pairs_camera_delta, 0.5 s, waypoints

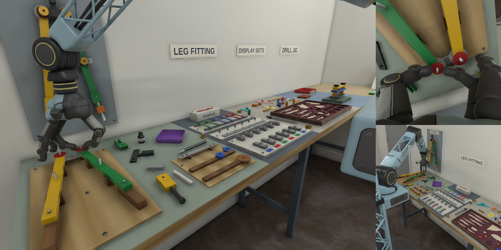R -338 73 608, 3 94 33, -99 7 -12, 22, tips 0 -25 158, 30 95 176, 0 19 160, -30 94 177. Camera 297, -4 -95 -33

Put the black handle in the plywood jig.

position x=-1 y=-19 z=-7 rotation rx=-0.3 ry=+0.1 rz=-0.2 grip=+11 thumb thumb_x=+0 thumb_y=-5 thumb_z=+0 index index_x=+0 index_y=+17 index_z=-9 middle middle_x=+0 middle_y=+6 middle_z=+0 ring ring_x=+0 ring_y=+17 ring_z=-9
